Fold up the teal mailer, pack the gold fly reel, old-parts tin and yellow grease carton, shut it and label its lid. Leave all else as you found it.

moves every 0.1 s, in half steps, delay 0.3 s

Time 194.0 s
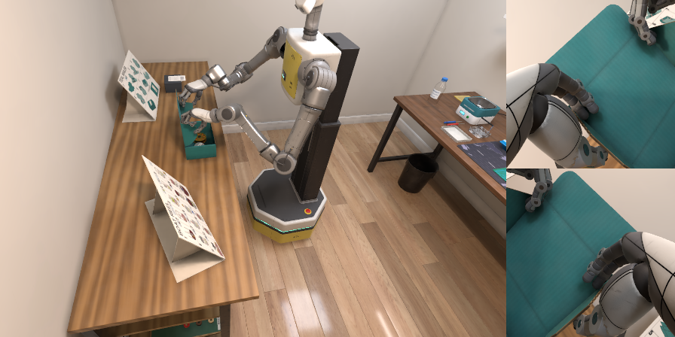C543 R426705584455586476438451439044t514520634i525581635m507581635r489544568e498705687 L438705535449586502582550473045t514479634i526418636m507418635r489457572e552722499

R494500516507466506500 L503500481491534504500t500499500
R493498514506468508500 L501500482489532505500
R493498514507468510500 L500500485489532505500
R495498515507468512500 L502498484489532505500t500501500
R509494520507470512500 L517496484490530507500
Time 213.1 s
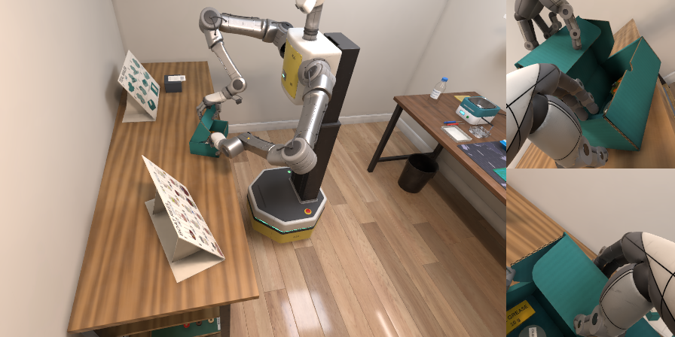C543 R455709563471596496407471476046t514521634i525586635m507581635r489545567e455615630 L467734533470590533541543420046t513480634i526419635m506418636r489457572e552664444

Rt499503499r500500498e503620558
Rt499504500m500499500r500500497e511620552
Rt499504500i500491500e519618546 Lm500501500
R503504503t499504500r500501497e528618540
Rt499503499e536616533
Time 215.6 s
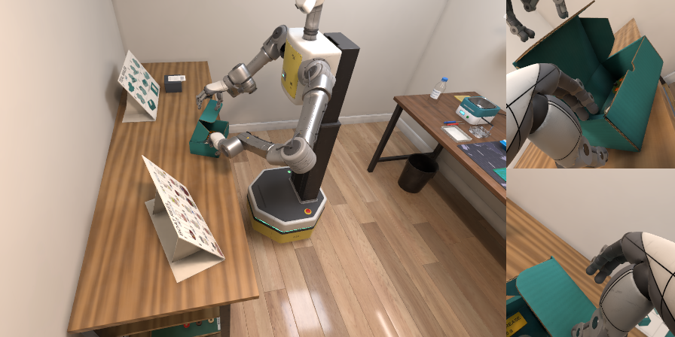C543 R456692564471596495408471475071t512508634i525597636m507593636r489544567e485705642 L467734533471590533542543420046t513480634i526419635m507419636r489457572e552664444

R502488592t500501500r500500501e558528489 Lm500502499
R502494582e543520495
R503498544e523510497
R502498514 L503500501
hold
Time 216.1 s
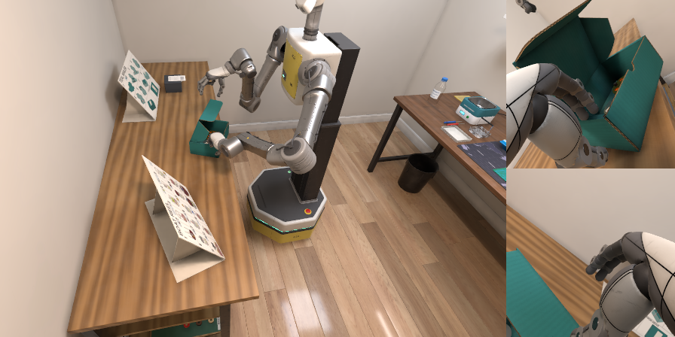C543 R458684581472596494407471475074t511506634i526596636m507596635r489543571e510719624 L467734533471590533542543420046t513480634i526419635m507419635r489457572e552664444

hold
hold
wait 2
R502498504
hold
hold
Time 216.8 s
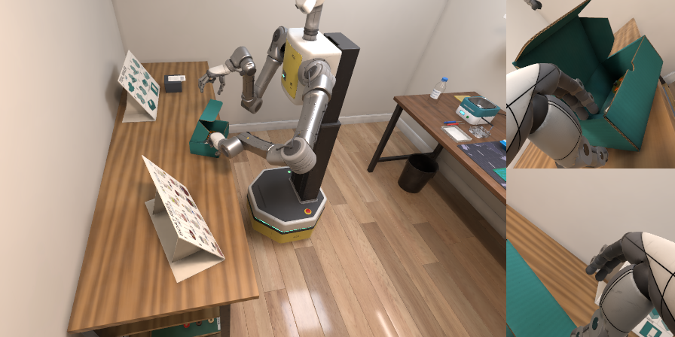C543 R458683585471596495408471476074t511506634i526596636m507596635r489543571e512720624 L467734532471590533542543420046t513480634i526419635m507418635r489457572e552664444

R467512518493486499500t500501500i500501500m500499500e487506551 Lt500499500
R430524534486474497500t501505500i500497500m500496500e473508607 Lt501495500i500504500m500505500
R415528545483470496500t501508500i500494500m500492500e466500640 Lt501492500i500507500m500508500
R415528545481468497500t502510501i500491500m500490500e473492637 L502496504t501495500i500510500m500511500
R414528543481468495500t501505501i500490500m500490500e486492606 L506478500t501495500i500505500m500506500
R417526539482470494500t501503500i500495500m500495500 L513460499499498498500t501496500i500499500m500507499
R433520532486474497500t500503500i500496500m500497500 L516464508499490498500t500498500i500501500m500502499
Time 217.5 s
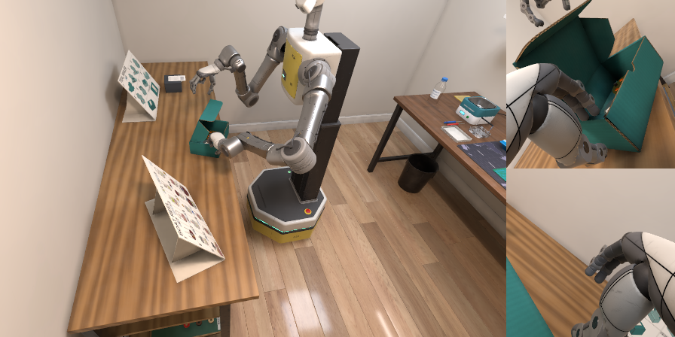C543 R443688590476595482412471461063t512512634i526592636m507590635r489543571e507721642 L467734533471590533542543420037t514475634i526424635m507420636r489457572e552664444

R450516525488482498500i500496500 L519480518500484496500t500493498i500505499m500505498r500500499
R459512522490486498500t500500499i500498500 L517486521500478496500t500499500i500501500m500502500r500500499
R461512521490486498500t500507499i500495499m500496499r500500499 L516486522498478496500t500499500i500499500m500500501
R476508515t500501500i500499500m500499500r501500500 L515492520498476496500t500492498i499503499m500503499r500500499
R492500508498498501500t500503500i500498500m500498500 L514494522500476496500t500500501i500501500m500501500r500500501
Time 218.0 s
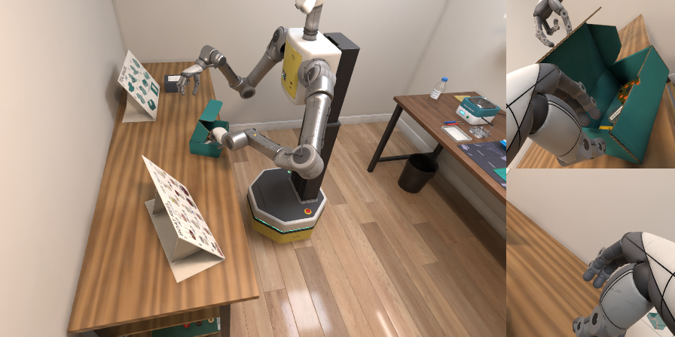C543 R425695598487593466422469445048t513518634i526583636m507582635r489543571e503718662 L470727534471591530550541424023t515468634i526430635m507429634r489456571e561671445

Rt500499500i500501500m500502500r500500501 L516494523501476497500t500498499i500501500m500502499r500500501
Ri500501500m500501500 L516496523499478498500t499505501m500498501
L515498524498478496500
L513496525500476494500
L513496525500476494500t500501500
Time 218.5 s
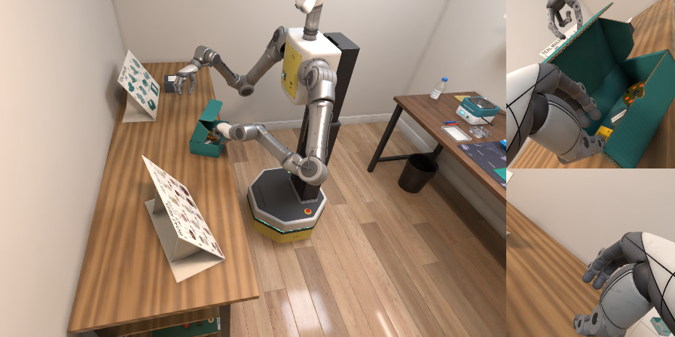C543 R421696600490592462425468442043t514521634i526581635m507581635r489543571e501716665 L474725539469592523567538437020t516466634i525430635m507431635r489457571e572693455

L512496523498478496500
L508498525498478496500
L506500526498476496500
L504500524498476496500
L504502524500478496500
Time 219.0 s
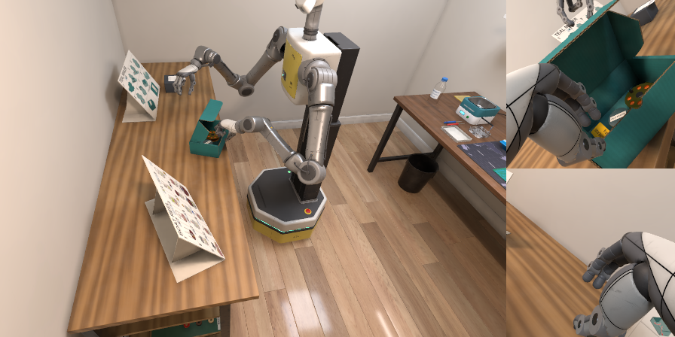C543 R421696600490592462425468442045t514520634i526581636m507581635r489543571e501716665 L477725545469594516581534453023t515469634i525430635m507429635r489456571e577709470

L502504525500478494500
L500506526498478494500
R502500499 L500506526498478496500
L499510522498480496500
L495526515498486496500
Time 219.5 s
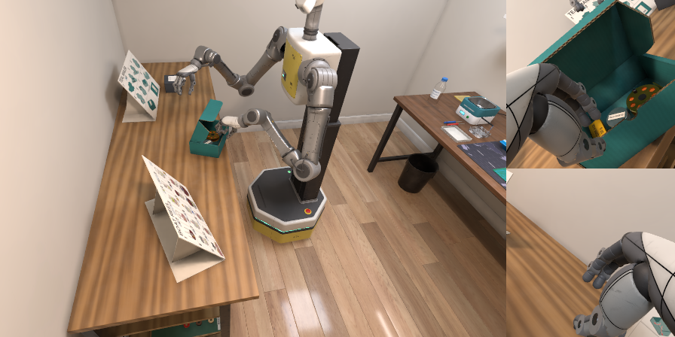C543 R421696600490592462425468442045t514520634i526581636m507581635r489543571e501716665 L477726551471595509591530472024t515469634i525430635m507429635r489456571e576721487

L490540508
L491540504
L492534501
L494528500
L496520502
